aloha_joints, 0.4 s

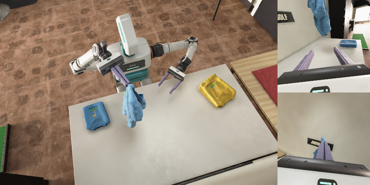R joints 143 27 -82 69 -101 57 37, 571 -89 666, 94 35 0, 35 -94 0, 3. L joints 136 98 -119 134 -49 33 -32, 416 175 233, 54 -82 -20, -83 -55 0, 89. Torso joints 201. Base. Camera 1013 -99 1344, -49 7 -87, 26 96 -7
[2.368, 1.706, -2.069, 2.339, -0.851, 0.571, -0.567, 0.70, 2.498, 0.464, -1.429, 1.199, -1.762, 0.993, 0.644, 0.02, 0.201, 0.000, 0.000, 0.000]

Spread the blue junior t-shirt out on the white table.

[2.368, 1.706, -2.070, 2.339, -0.851, 0.571, -0.567, 0.70, 2.498, 0.465, -1.428, 1.200, -1.762, 0.992, 0.644, 0.04, 0.201, 0.000, 0.000, 0.000]
